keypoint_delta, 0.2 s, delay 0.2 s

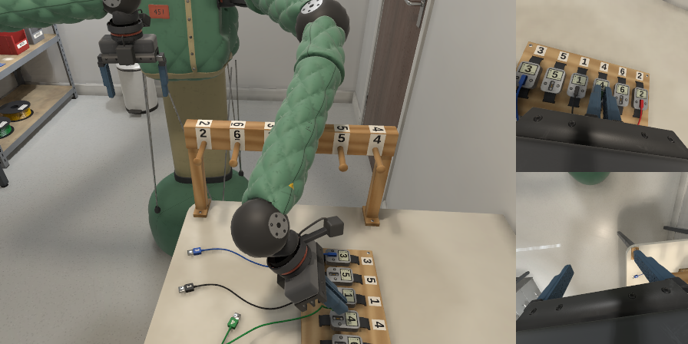R -273 382 826, 0 100 0, 100 0 4, 110. L 134 577 404, 64 76 -9, -8 -5 -100, 6. Camera 1419, 0 60 80, 100 1 0

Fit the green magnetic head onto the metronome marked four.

R500500500500500500500500500 L502514497501500505500499496
